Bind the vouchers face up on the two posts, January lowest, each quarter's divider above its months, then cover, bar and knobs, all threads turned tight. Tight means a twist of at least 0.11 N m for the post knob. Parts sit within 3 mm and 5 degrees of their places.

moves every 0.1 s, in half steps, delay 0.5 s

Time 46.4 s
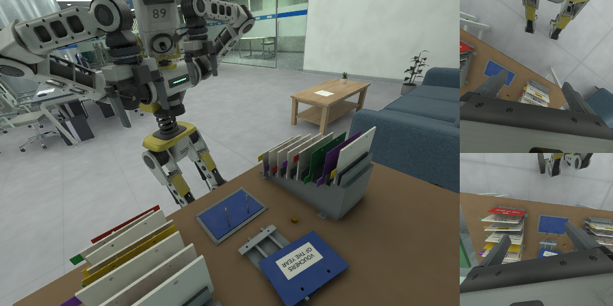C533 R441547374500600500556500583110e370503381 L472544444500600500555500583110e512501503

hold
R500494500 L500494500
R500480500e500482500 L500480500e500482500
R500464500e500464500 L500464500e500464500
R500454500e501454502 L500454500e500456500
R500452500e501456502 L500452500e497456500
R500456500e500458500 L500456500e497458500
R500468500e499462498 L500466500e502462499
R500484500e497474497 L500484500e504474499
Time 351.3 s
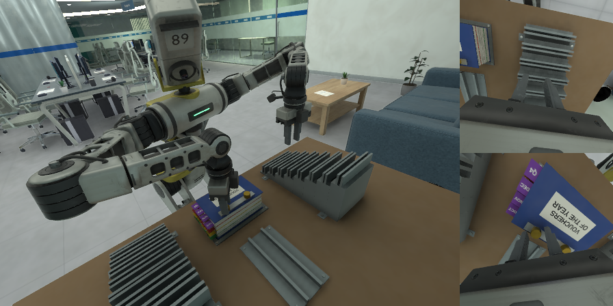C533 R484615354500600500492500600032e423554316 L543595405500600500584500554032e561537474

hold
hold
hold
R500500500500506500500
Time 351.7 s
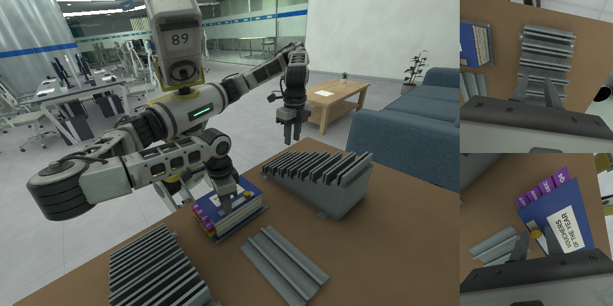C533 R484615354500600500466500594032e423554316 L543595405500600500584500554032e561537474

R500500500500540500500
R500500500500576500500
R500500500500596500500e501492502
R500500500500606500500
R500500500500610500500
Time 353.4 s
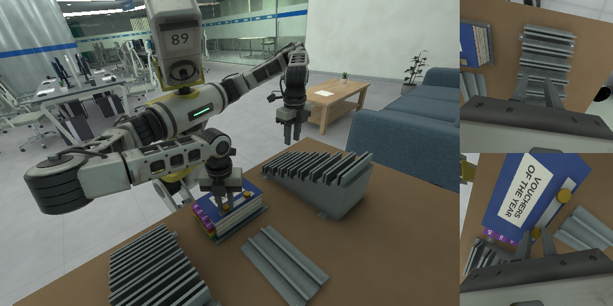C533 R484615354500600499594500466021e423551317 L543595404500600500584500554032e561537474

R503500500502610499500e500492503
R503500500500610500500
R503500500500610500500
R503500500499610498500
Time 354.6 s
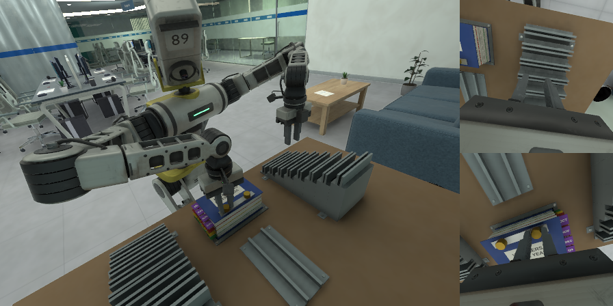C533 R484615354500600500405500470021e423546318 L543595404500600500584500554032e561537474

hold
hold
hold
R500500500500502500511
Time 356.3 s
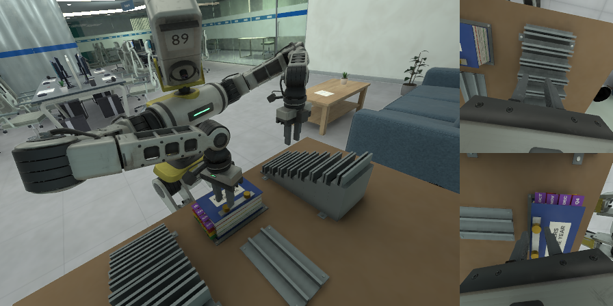C533 R484607354500600500420500560032e420541319 L543595405500600500584500554032e561537474

R481468487498482501500
R487478490498488501500
R492486493500492500500
hold
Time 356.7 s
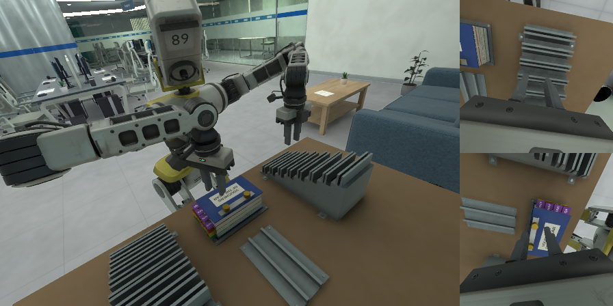C533 R478592350501600500410500543032e410539321 L543595405500600500584500554032e561537474

hold
hold
hold
hold
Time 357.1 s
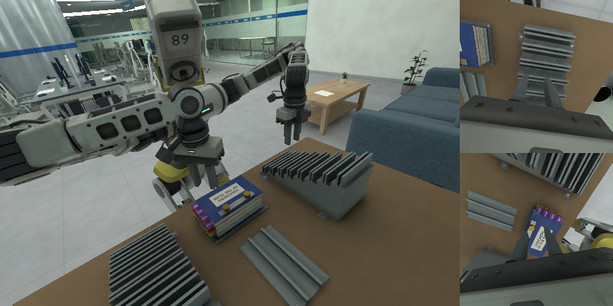C533 R474585347501600500405501531032e407539321 L543595405500600500584500554032e561537474

R500502500
hold
R500502500
hold
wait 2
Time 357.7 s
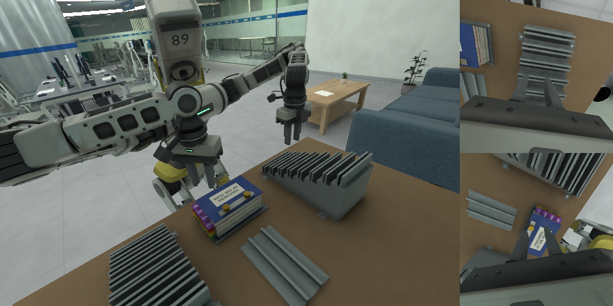C533 R474585347501600500405501530032e407539321 L543595405500600500584500554032e561537474

hold
hold
hold
hold
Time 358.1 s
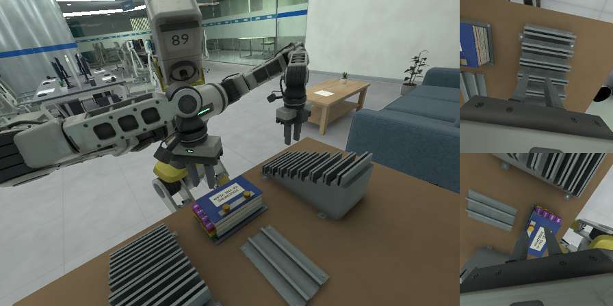C533 R474586347501600500405501530032e407539321 L543595405500600500584500554032e561537474

hold
hold
hold
hold
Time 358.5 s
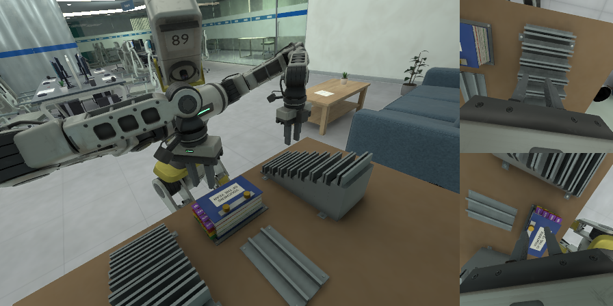C533 R474586347501600500405500530032e407539321 L543595405500600500584500554032e561537474

done
